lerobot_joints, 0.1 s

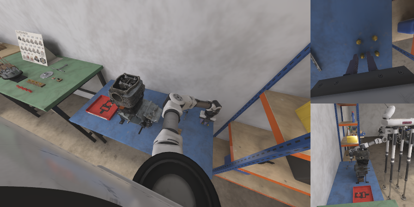R joints -16 77 111 69 -85 -66 -56, 798 -189 20, 1 0 -100, 0 -100 0, 25. Torso joints 664. Base. Head 21 50. Camera 242 28 792, 60 23 -77, 36 -93 0
{"j1.pos": -15.8, "j2.pos": 77.4, "j3.pos": 111.2, "j4.pos": 68.6, "j5.pos": -84.9, "j6.pos": -65.6, "j7.pos": -56.2, "grip.pos": 22, "t1.pos": 664.3, "forward.pos": 0.0, "left.pos": 0.0, "turn_left.pos": 0.0, "pan.pos": 21.3, "tilt.pos": 49.9}

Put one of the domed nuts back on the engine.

{"j1.pos": -15.9, "j2.pos": 77.4, "j3.pos": 111.2, "j4.pos": 68.6, "j5.pos": -84.9, "j6.pos": -65.6, "j7.pos": -56.2, "grip.pos": 0, "t1.pos": 664.3, "forward.pos": 0.0, "left.pos": 0.0, "turn_left.pos": 0.0, "pan.pos": 21.4, "tilt.pos": 49.9}
